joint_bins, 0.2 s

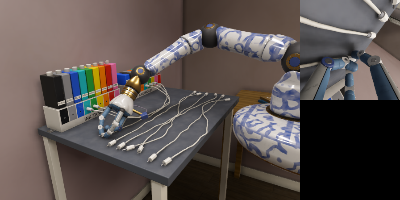R joints 20 75 63 88 -33 26 -54, 576 341 11, 8 72 -69, 7 69 72, 7, tips 0 9 123, 12 5 148, -12 4 148. Torso joints 537. Base. Camera 37 803 352, 57 -76 -31, -81 -59 -4

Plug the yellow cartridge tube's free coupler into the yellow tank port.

128 128 128 128 128 128 128 0 128 133 125 128 128 128 129 128 127 128 128 128 128
